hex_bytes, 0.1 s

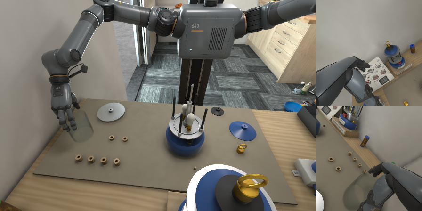R -344 440 437, 1 100 0, 16 0 -99, 96, tips 17 -13 122, 29 106 123, 6 107 125, -13 41 66. L 322 62 316, 0 100 1, 8 -1 100, 96, tips 17 13 122, 29 -106 123, 6 -107 125, -18 -107 121. Base. Camera 562, -1 66 75, 100 2 0

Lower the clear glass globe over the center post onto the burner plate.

8027FF807800800800000800800800800800800800800800800800800800800800800800800000800800800800800800800800800800800800800800800
